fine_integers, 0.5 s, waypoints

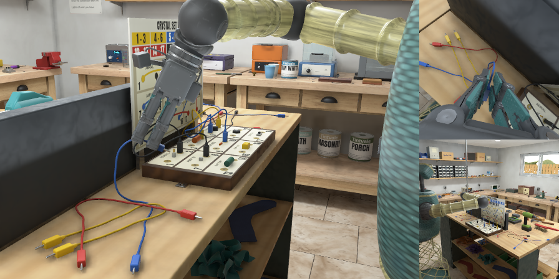R 577 170 1018, 32 29 -90, 67 -74 0, 11. Base. Camera 52 684 1219, 57 -77 -27, -80 -60 2
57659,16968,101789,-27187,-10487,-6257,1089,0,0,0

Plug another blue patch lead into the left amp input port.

56043,9867,96101,-21551,-16244,-6670,546,55,1,-3
